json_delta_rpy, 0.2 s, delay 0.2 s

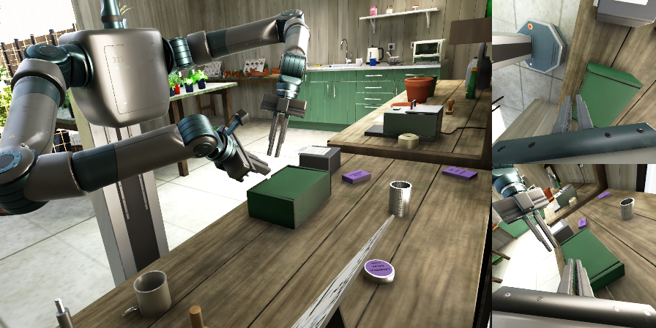R 604 4 141, 2 83 -56, 74 -38 -55, 7. L 555 125 140, -10 -35 -93, 89 38 -24, 12. Base. Camera 1081 -648 449, -60 73 -34, 79 61 -9

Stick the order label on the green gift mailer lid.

{"right": {"position": {"x": 11.3, "y": 12.7, "z": 4.5}, "rotation": {"roll": -7.7, "pitch": 0.1, "yaw": -0.2}, "grip": 0.07}, "left": {"position": {"x": -12.6, "y": 16.4, "z": -1.2}, "rotation": {"roll": -4.6, "pitch": 3.1, "yaw": 6.0}, "grip": 0.12}}
